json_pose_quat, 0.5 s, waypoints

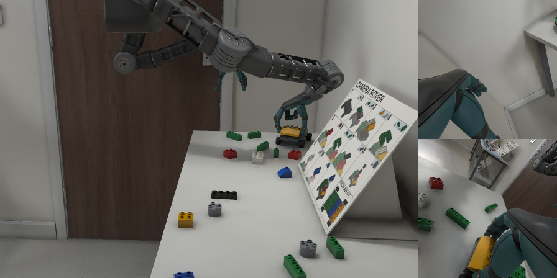R 519 -210 55, -2 0 -100, -87 49 2, 61, tips 15 7 124, 23 82 126, 6 82 125, -10 41 61. L 361 232 121, 1 0 -100, -100 0 -1, 96, tips 15 12 123, 21 -106 124, 4 -106 125, -13 -107 122. Base. Camera 158 -1616 449, 6 96 -29, 100 -6 1
{"right": {"position": [0.519, -0.210, 0.055], "rotation": [0.009, 0.503, -0.864, -0.007], "gripper": 0.061, "thumb": [0.015, 0.007, 0.124], "index": [0.023, 0.082, 0.126], "middle": [0.006, 0.082, 0.125], "ring": [-0.010, 0.041, 0.061]}, "left": {"position": [0.361, 0.232, 0.121], "rotation": [0.003, -0.708, 0.706, -0.001], "gripper": 0.096, "thumb": [0.015, 0.012, 0.123], "index": [0.021, -0.106, 0.124], "middle": [0.004, -0.106, 0.125], "ring": [-0.013, -0.107, 0.122]}, "base": [0.000, 0.000, 0.000]}

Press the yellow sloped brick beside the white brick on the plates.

{"right": {"position": [0.519, -0.209, 0.059], "gripper": 0.046, "thumb": [0.015, 0.011, 0.125], "index": [0.024, 0.079, 0.126], "middle": [0.006, 0.080, 0.125]}}
